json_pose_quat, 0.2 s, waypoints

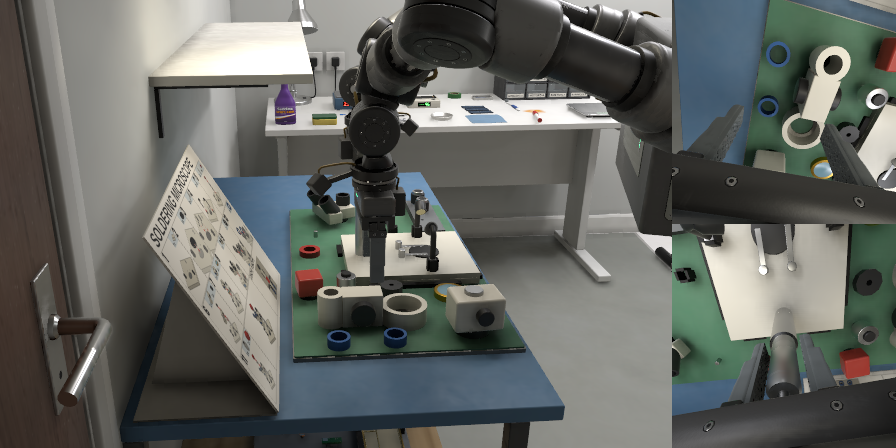R 582 -25 931, 0 0 -100, -44 90 0, 34. L 505 234 922, 0 -1 -100, 34 -94 0, 81. Camera 304 1162 1360, 25 -89 -37, -96 -27 -1
{"right": {"position": [0.582, -0.025, 0.931], "rotation": [0.001, 0.224, -0.975, -0.001], "gripper": 0.034}, "left": {"position": [0.505, 0.234, 0.922], "rotation": [0.002, 0.985, 0.172, -0.002], "gripper": 0.081}}

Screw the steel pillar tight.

{"right": {"position": [0.583, -0.025, 0.931], "rotation": [0.001, 0.480, -0.877, 0.000]}}
